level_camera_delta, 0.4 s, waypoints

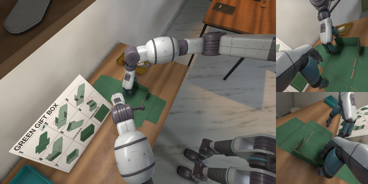R -63 806 492, 12 97 20, -48 23 -84, 40, tips 21 22 153, 30 80 152, 6 85 152. L -127 769 341, -4 100 8, 44 9 -89, 71, tips 21 -12 153, 30 -104 154, 6 -104 154. Base. Camera 830, -3 87 50, 100 3 0

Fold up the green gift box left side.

R501516501502500499505t500502500i500509503m499506503 L477500473530543504478t501487500i500513500m500512500 B500500500
